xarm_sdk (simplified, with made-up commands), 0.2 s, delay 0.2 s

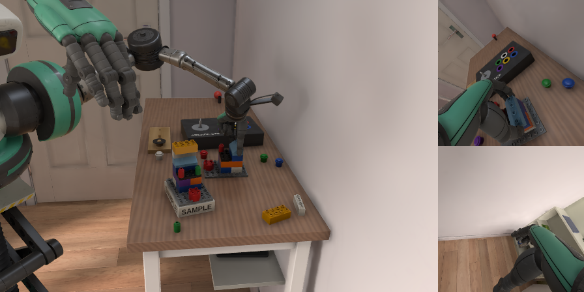R 534 -4 385, 0 0 -100, 100 0 0, 96, tips 15 -12 123, 21 106 124, 4 106 125, -13 107 122, -28 104 102. L 449 552 80, 2 2 -100, 63 -77 0, 57, tips 15 -9 124, 24 -81 125, 7 -81 125, -10 -43 56, -22 -42 50. Base. Camera 905 -316 537, -46 78 -43, 85 53 4
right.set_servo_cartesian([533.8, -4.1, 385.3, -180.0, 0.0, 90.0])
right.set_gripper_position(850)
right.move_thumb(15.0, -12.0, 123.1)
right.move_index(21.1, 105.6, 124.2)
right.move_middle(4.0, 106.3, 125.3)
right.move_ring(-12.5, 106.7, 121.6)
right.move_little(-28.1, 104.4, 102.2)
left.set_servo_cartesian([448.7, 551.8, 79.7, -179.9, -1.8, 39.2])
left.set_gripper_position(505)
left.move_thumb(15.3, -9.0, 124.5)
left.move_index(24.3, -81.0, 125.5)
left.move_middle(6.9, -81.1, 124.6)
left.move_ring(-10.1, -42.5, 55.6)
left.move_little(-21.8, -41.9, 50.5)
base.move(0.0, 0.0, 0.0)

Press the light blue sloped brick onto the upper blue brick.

right.set_servo_cartesian([536.1, -1.7, 385.0, -179.9, 0.1, 90.0])
left.set_servo_cartesian([449.0, 552.3, 80.2, -179.8, -1.1, 39.2])
left.set_gripper_position(541)
left.move_thumb(15.2, -6.4, 124.2)
left.move_index(24.2, -83.1, 125.2)
left.move_middle(6.8, -82.3, 124.7)
left.move_ring(-10.5, -42.0, 56.2)
left.move_little(-21.4, -41.9, 50.4)
base.move(0.1, 0.0, 0.0)
